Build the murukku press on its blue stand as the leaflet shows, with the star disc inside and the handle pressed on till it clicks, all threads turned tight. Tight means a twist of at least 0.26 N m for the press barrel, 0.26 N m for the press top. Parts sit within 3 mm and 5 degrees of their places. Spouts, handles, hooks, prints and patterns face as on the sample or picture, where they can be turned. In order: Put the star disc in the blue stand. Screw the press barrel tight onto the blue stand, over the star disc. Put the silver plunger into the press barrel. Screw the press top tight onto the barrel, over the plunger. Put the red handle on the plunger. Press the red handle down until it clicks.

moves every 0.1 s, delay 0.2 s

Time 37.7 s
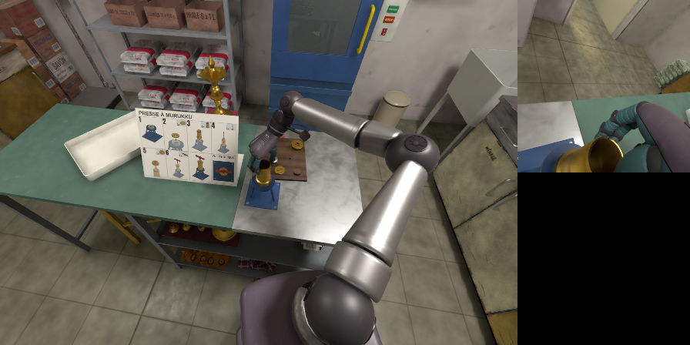C552 R505659378501600500408500460043t515516624i524574626m507574625r490543556l478542550e589591327 E494552

R501500499501565501500
R500501499501562500500
R500501498500558500500t504524495
R501501498501552500500
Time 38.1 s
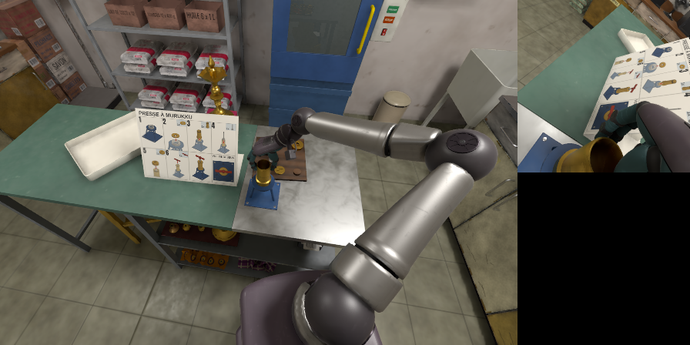C552 R505659379500600500406500533043t515516624i524574626m507574625r490543556l478542550e588569314 E494552

R501501498501545500500
R502500498501539500500
R501500498501533500500
R501500498501528500500
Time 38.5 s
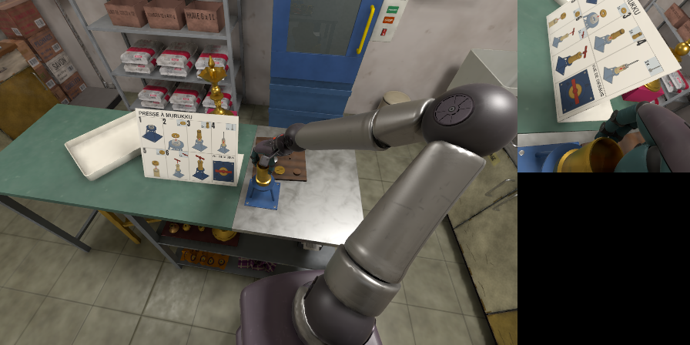C552 R505660379500600499435501576043t514516624i524574625m506574625r490543556l478542550e567549309 E494552

R501500498501525499500
R501500498500524499500
R501500498500524499500
R501500498500524499500
